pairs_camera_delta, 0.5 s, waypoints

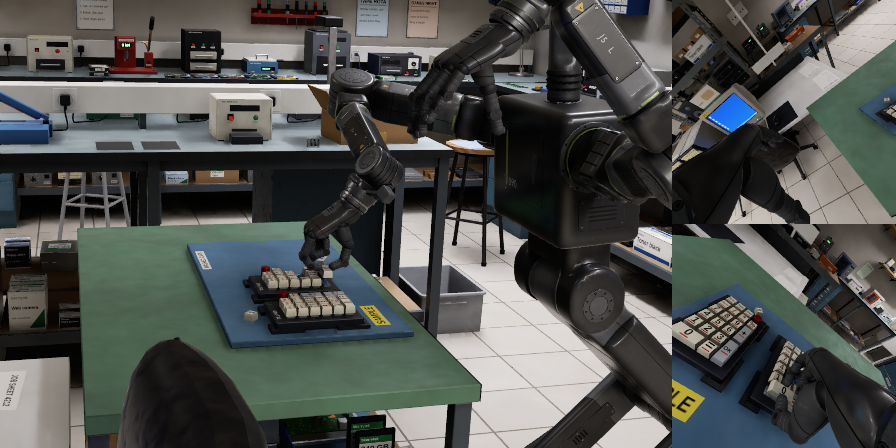R -22 92 1783, -4 97 25, -96 3 -27, 5, tips 18 32 107, 18 60 108, 6 45 63, -10 42 56, -22 42 51. L 159 -128 1230, -4 97 25, 96 -3 27, 96, tips 15 12 123, 21 -106 124, 4 -106 125, -13 -107 122, -28 -104 102. Base. Camera 589, 4 -97 -25

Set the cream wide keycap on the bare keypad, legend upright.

R: position x=+0 y=+9 z=+2 rotation rx=+0.4 ry=-0.6 rz=+0.2 grip=-3 thumb thumb_x=+0 thumb_y=+0 thumb_z=+0 index index_x=+0 index_y=-1 index_z=+0 middle middle_x=+0 middle_y=+0 middle_z=+1 ring ring_x=+0 ring_y=+0 ring_z=+0 little little_x=+1 little_y=+0 little_z=+0 | L: position x=+1 y=+0 z=-1 | base forward=+0 left=+0 turn_left=+0.0
